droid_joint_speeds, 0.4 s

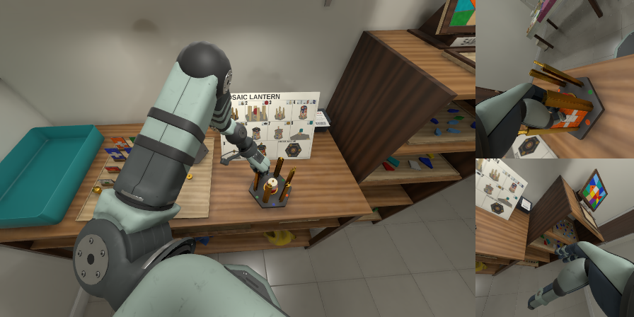R joints 169 53 58 123 79 -21 -25, 404 -252 422, 1 0 -100, 100 0 1, 81, tips 13 -10 103, 18 89 104, 3 90 105, -11 90 102. L joints 125 5 -16 105 -48 -14 -90, 466 173 106, 15 3 -99, -3 100 3, 1, tips 12 -32 105, 20 -46 105, 4 -44 105, -8 -36 47. Torso joints 739. Base. Head 33 53. Camera 117 40 684, 51 33 -80, 55 -84 0

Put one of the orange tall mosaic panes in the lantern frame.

[0.00, 0.00, 0.00, 0.00, 0.00, 0.00, 0.00, 0.00, 0.000, 0.000, 0.000, 0.000, 0.000, 0.000, 0.000, 0.000, 0.000, 0.000, 0.000, 0.000, -0.04, 0.01, 0.01, -0.02, 0.01, 0.02, -0.01, 1.00, 0.002, 0.013, 0.007, -0.001, -0.005, 0.000, 0.001, -0.008, 0.005, 0.000, 0.000, 0.000, 0.000, 0.000, 0.000, 0.000, 0.00, 0.00]
